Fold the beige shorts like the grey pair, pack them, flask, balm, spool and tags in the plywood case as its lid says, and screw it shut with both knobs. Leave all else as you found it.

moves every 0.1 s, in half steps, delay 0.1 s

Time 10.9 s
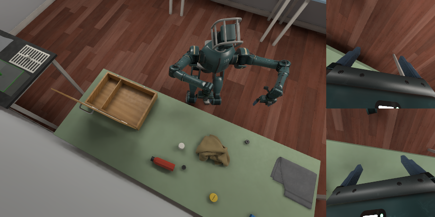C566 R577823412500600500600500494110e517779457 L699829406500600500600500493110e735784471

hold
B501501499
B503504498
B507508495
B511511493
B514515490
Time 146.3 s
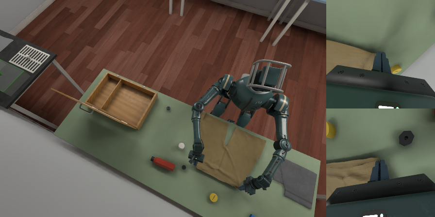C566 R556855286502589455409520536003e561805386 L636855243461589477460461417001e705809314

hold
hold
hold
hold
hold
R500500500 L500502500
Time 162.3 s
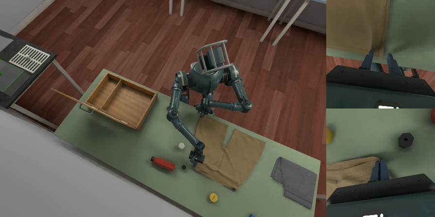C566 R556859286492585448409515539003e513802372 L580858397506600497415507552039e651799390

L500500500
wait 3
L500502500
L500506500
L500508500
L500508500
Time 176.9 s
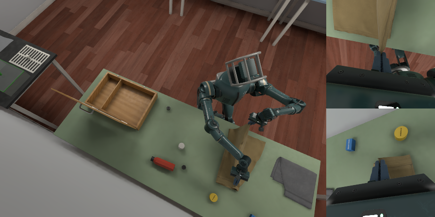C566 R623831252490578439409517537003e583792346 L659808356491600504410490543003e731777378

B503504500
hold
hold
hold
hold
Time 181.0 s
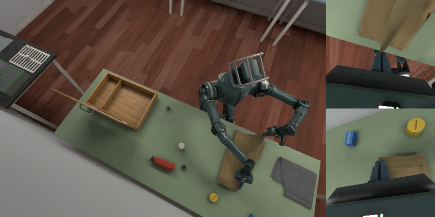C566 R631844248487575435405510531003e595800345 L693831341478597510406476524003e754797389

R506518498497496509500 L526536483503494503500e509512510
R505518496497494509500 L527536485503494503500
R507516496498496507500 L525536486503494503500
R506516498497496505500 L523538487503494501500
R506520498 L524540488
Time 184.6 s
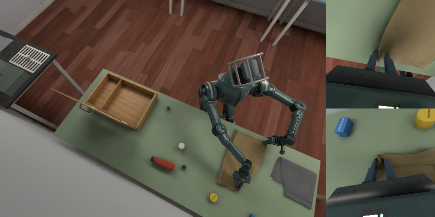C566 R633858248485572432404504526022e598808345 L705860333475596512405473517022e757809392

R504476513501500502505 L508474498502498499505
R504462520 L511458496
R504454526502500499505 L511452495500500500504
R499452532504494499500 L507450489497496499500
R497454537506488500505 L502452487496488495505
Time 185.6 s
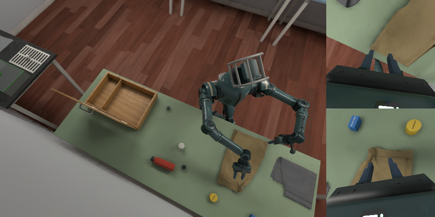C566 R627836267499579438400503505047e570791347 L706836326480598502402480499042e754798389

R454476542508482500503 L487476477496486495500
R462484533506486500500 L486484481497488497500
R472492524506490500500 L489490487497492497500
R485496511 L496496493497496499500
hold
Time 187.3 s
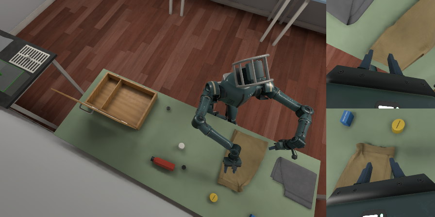C566 R612833273498581442400503508050e559789358 L702833312482598500402482503042e757796370

B513532456
B514534453
B515535451
B515536450
B515536450
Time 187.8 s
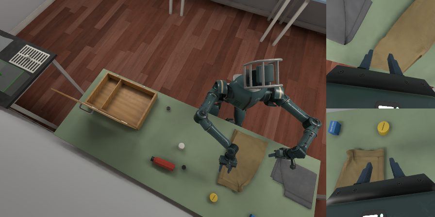C566 R602833275488581443403503524050e564789368 L697833298482598503404482519042e761796343

B514536451
B514535452
B514533454
B513531457
B511528461
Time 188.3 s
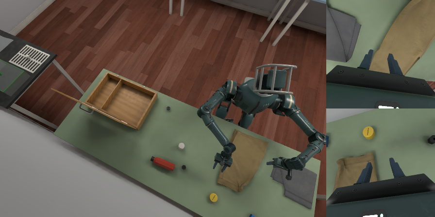C566 R592833278478581446409503541050e572789376 L690833284483598506409482537042e761796317

B510525465
B509522469
B507518475
B505514481
B503510487
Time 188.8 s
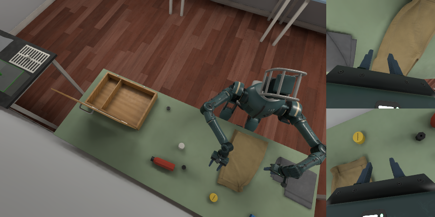C566 R585833281472581449414503552050e576789381 L683833275484598508414482547042e758796302

B502505493
hold
hold
hold
hold
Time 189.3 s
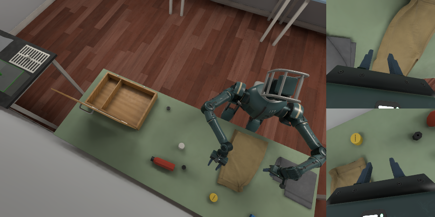C566 R584833282471581450415503553050e577789381 L682833274484598508415482549042e757796300

hold
R503504495501498497500 L489504491496498501503
R508506491501498496500 L478508482493498504507
R514512483502496493500 L463512470492496507500
R519514479503494491503 L452514461488494508504
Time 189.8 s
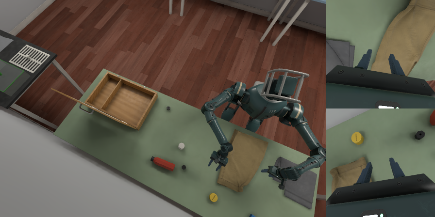C566 R586834280475583450415505552050e578790380 L678834270481598504414482548049e754797299

R519516475503494489500 L444516455484494509500
R519518475502494487500 L439518452483492512504
R521518474503494489500 L438520450483492512500
R521518474503494489500 L438518448485492511504e456502499
R523518474503494489500 L438518448483492512500
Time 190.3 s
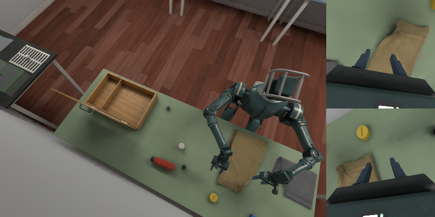C566 R592839273487586451413513547053e582794373 L661839257472595488413480545061e742799298

R521518474502494487500 L440516450483492512503
R519516475503494489500 L443518453485494511500
R518514478503494491500 L449516457484494509500
R516510483501494491500 L460512466488494508500
R509508489500496494500 L472508477492496507500
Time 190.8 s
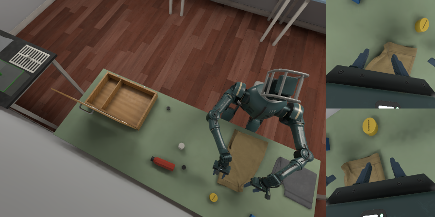C566 R597843267499588453412521543053e588798367 L647843245465590473412478543064e730802298

L486502488
R501500497 L494500495
hold
hold
hold
R503504497503500501504
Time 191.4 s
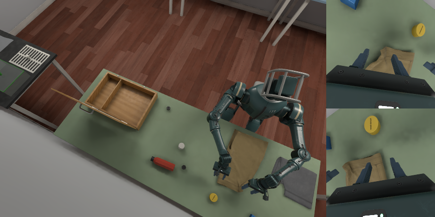C566 R598844266500588453412522542053e588799366 L645844243464588471412478543064e728803299

R506508492504500505509
R510514486505500509500
R511520482508500512505
R511526482509500514500
R509528482508500512500
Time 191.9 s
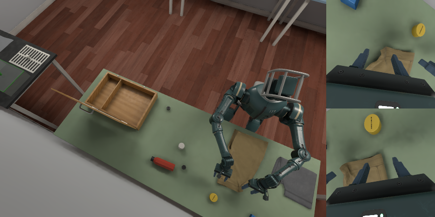C566 R600848263493590458411513543067e597799360 L645844243464588471412478542064e728803299

R506530486507500508500
R505528488504500505500
R501522491
R501516496
R501510497
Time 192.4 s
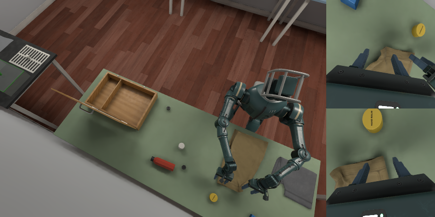C566 R601854260488592462410507543067e603803356 L645844243464588471412478543064e728803299

hold
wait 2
R500500500
R500504500
R500508500
R500510500
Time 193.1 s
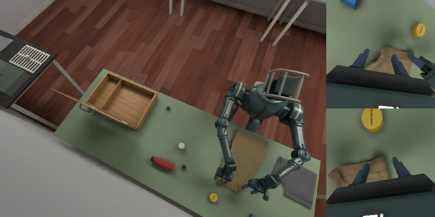C566 R601856259488591461410507543067e604803356 L645844243464588471412478543064e728803299

R500510500
R500510500
R500508500
R500508500
R500510500
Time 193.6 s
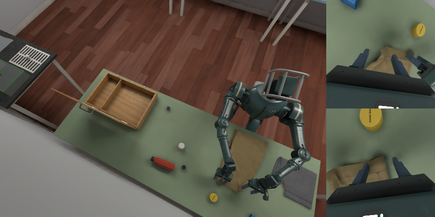C566 R601858259488591461410507543067e604805356 L645844243464588471412478543064e728803299

R500510500
R500510500
R500508500
R500508500
R500510500
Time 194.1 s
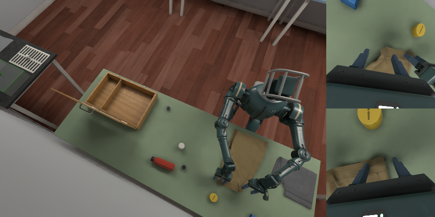C566 R601861259488591461410507543067e604806356 L645844243464588471412478543064e728803299

R500510500
R500500500
hold
hold
hold
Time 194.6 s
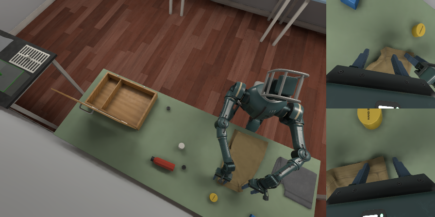C566 R601861259488591461410507543067e604806356 L645844243464588471412478543064e728803299

hold
hold
R500502500
R500504500
R500504500501500502493
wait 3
R497504499500500500491
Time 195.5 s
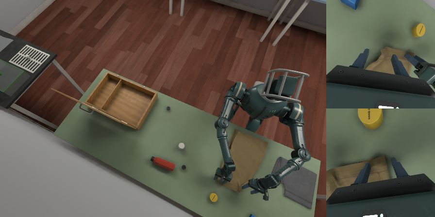C566 R602861259488591461410507543060e604806356 L645844243464588471412478543064e728803299

hold
hold
hold
R496506501503500501492
hold
R496506501501502502497
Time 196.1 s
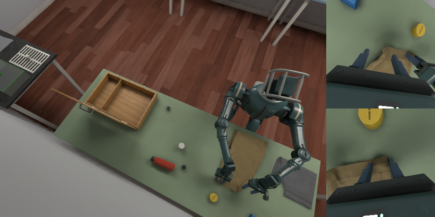C566 R602861259489591461410507543043e604806355 L645844243464588471412478543064e728803299

hold
R496506501
hold
R496506501503500501490
R496506501502500499490
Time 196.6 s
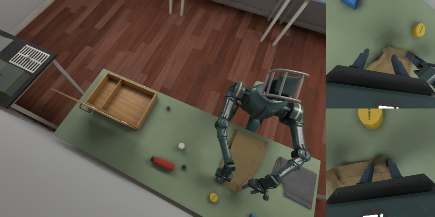C566 R602861259488591461410507543036e604806355 L645844243464588471412478543064e728803299

hold
R496506501501500502503
R496506501501500502492
R496506501501500502490
R498506501503500501490
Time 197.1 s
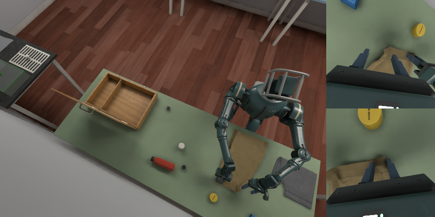C566 R601861259488591461410507543029e604806356 L645844243464588471412478543064e728803299

hold
hold
R498508501500500500500
R498506501500500500490
R498506501500500500490
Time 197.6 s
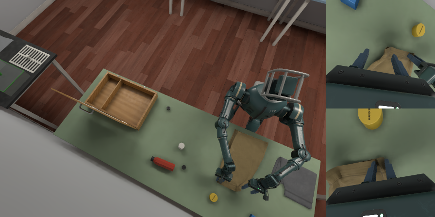C566 R601861259488591461410507543022e604806356 L645844243464588471412478543064e728803299

hold
R496508501503500501503
R496508501503500501493
R496506501503502501492
R498506501
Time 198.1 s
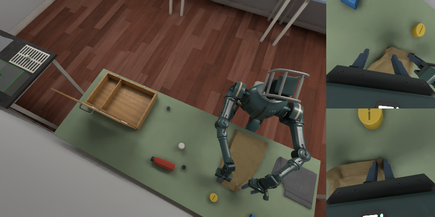C566 R602861259488591461410507543013e604806355 L645844243464588471412478543064e728803299

R496508501500500500500
R496506501500500500495
R496506501500500500495
hold
hold
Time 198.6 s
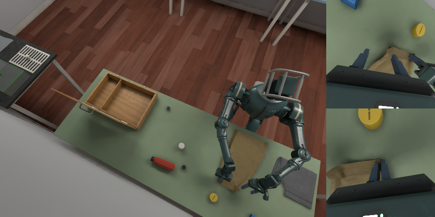C566 R602860259489591461410507543007e603806356 L645844243464588471412478543064e728803299

hold
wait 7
L494502500
R496506501499500496500 L485504500500500500495
R496504501498500492500 L477510501501500497500
R496502501497500490500 L473512502501500497495
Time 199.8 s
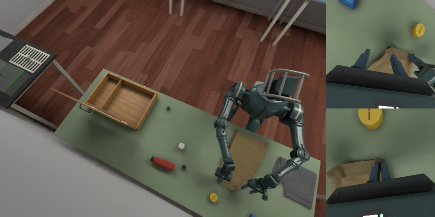C566 R601860259491591460410510543006e602806357 L642845243464589471412478542059e725803299

R496502499496500489500 L473516502501500497500
R496500501495500489500 L473518502501500497497
R498500501495500489500 L475522501
R496500501494500487500 L479524500
R497498499494500487500 L484524497
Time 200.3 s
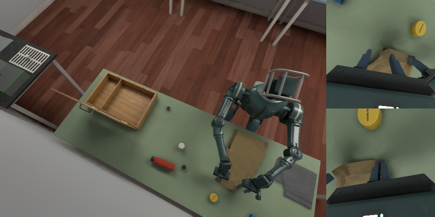C566 R601860260501589455412522542004e597807359 L635850244466590472412479542052e716805302

R498498501495500489490 L489524497
R500498500498500492500 L493522498
R500498500498500494500 L495516497
L497508499
hold
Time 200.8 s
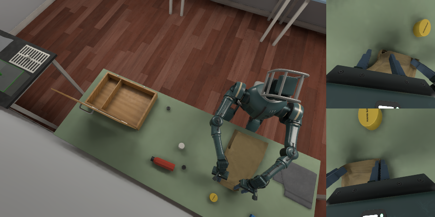C566 R601860260507588453414529541004e595808361 L633854243465590472412479542052e713808303

hold
hold
hold
L500500500502502499500
L500504500
L500508500500500500500
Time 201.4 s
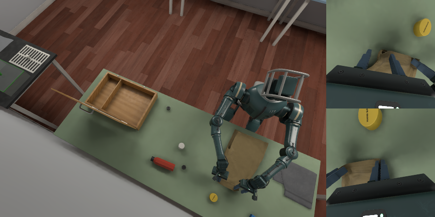C566 R601860260507588453414529541004e595808361 L633855243466590473412479543052e712808303

L500510500
L500510500
L500510500
L500510500
L500508500
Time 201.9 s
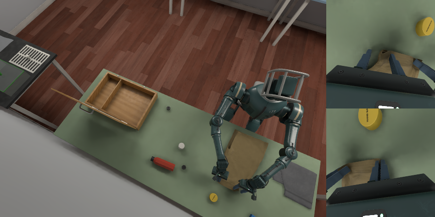C566 R601860260507588453414529541004e595808361 L633857243466590472412479543052e713809303

L498508501
L498508501
L500510500
L500510500
L500500500
